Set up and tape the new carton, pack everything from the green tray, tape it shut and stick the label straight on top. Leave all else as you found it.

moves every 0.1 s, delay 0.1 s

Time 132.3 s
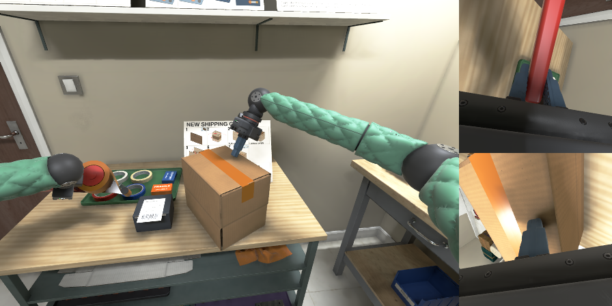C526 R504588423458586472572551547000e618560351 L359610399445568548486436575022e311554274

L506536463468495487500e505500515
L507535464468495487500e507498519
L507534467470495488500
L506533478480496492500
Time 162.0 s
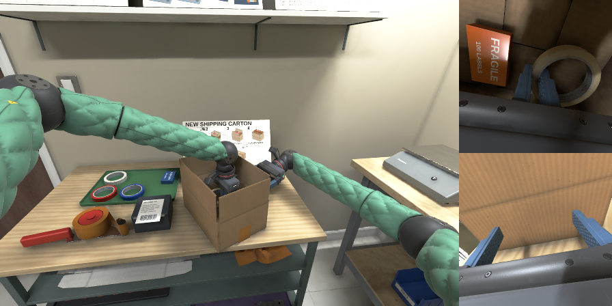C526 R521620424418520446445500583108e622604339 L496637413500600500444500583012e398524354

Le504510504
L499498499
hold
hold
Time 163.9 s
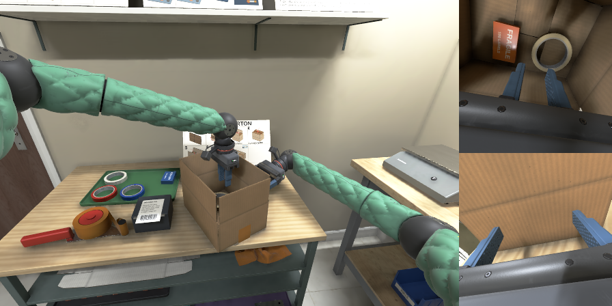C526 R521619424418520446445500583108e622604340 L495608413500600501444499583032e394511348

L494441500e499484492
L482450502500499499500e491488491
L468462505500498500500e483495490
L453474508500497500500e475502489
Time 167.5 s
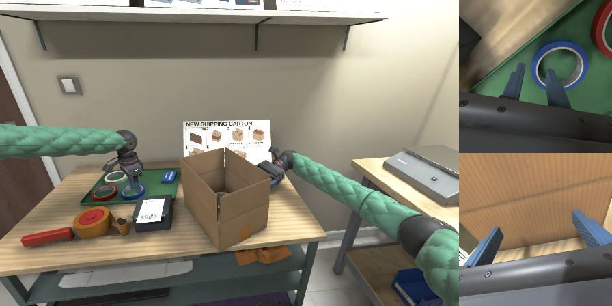C526 R521620425418520446445500583108e622604340 L402634431500600500431500572032e345536324

L501520499e507519511
L500512498e505517508
Le506511508
L501498499
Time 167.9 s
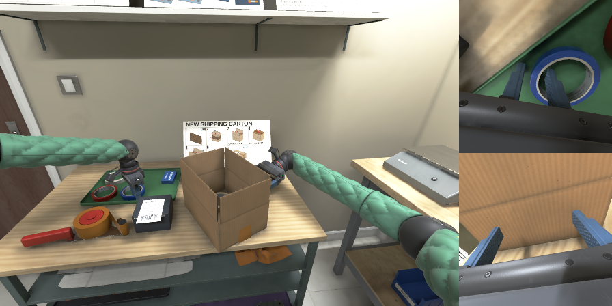C526 R521620424418520446445500583108e623604340 L402642431500600500430500572032e345541326

L502498499500500500475
hold
hold
hold
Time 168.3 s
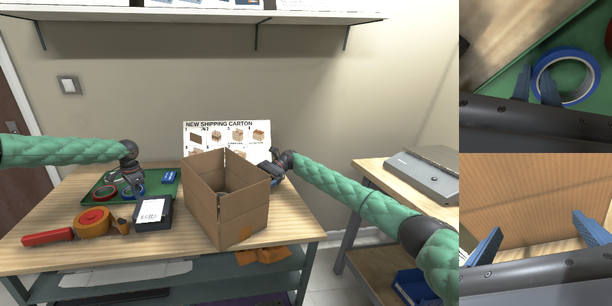C526 R521619424418520446445500583108e623604340 L402642431500600500430500572013e345541326

hold
hold
L503475499
L507453498
L519442495501501500500e508479503
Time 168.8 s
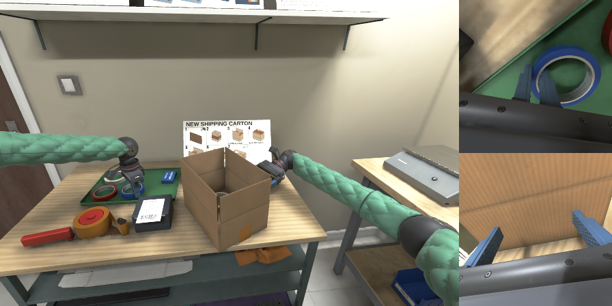C526 R521620424418520446445500583108e623604339 L403636431500600500430500572013e345540325

L530447492500502501500e514478508
L538449492500502501500e518480512
L540451492500502500500e519482513
L540453492500502500500e519483512
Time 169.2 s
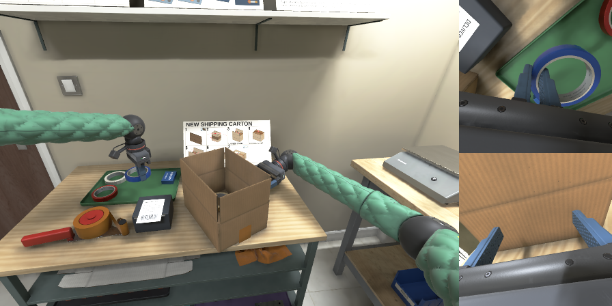C526 R521619425418520446445500583108e622604340 L415615429499600500432499573013e346530324

L542454491500503500500e522482514
L544454490e524482515
L546455490500502500500e526482516
L548459490500503500500e528484517
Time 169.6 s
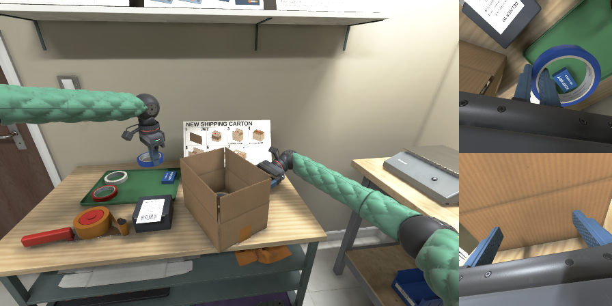C526 R521620424418520446445500583108e622604340 L432596425499600501434499575013e352520326

L549464490500503500500e531484518
L552469489500503500500e533486519
L555475489500503500500e535489521
L558482488500503499500e538492523
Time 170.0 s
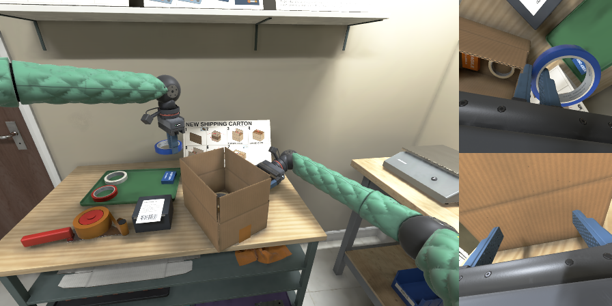C526 R521620425418520446445500583108e622604340 L453582421499600501438499578013e362512331

L559489488500503500500e540494523
L559495488500503500500e542497524
L560500488500503500500e543501525
L553509489500503499500e539507524
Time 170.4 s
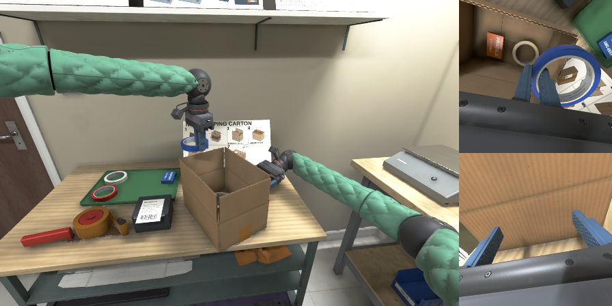C526 R521619424418520446445500583108e622604340 L478579417499600500441499581013e376506338

L546518490500503499500e536510522
L532531492e527517520
L518542495501501500500e519524519
L506551498e511530517
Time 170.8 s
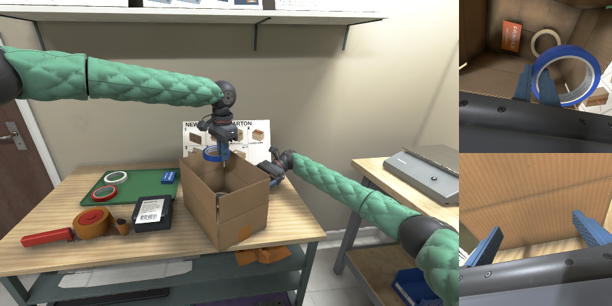C526 R521620424418520446445500583108e621604340 L494589413499600500444500583013e389508345

L501556499e509532516
L499558499e509534516
L499556499e509534515
L499558498500500500500e510536515
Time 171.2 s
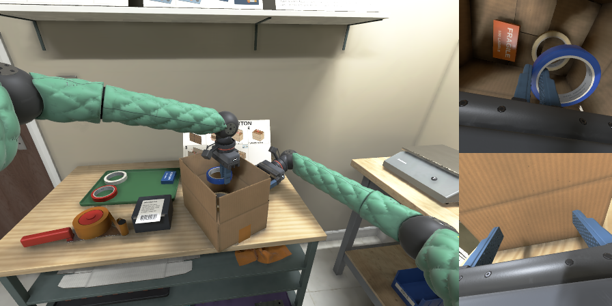C526 R521620424418520446445500583108e622604339 L496613413499600500444499583013e391518350

L499555498e511535514
L499541499e510528511
L499524499501500500519
L499511499
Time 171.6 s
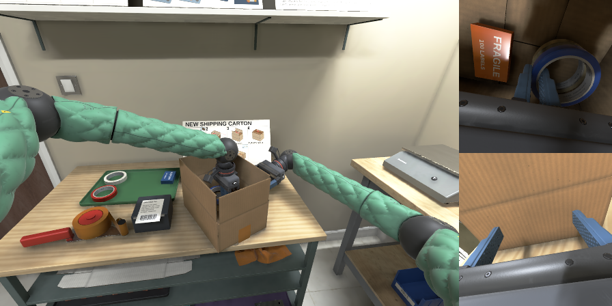C526 R521620424418520446445500583108e622604339 L496634413499600500444499583013e394529354

hold
hold
hold
hold
hold
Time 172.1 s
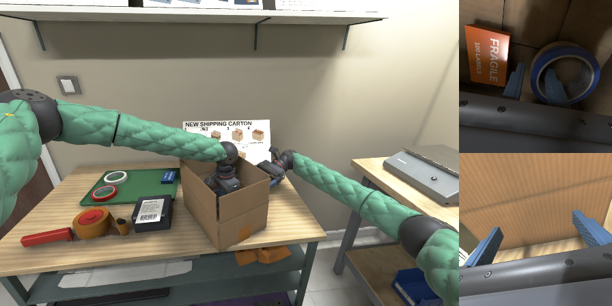C526 R521619424418520446445500583108e622604340 L496636413499600501444499583032e394531355

hold
L498498499
hold
L498498499
hold
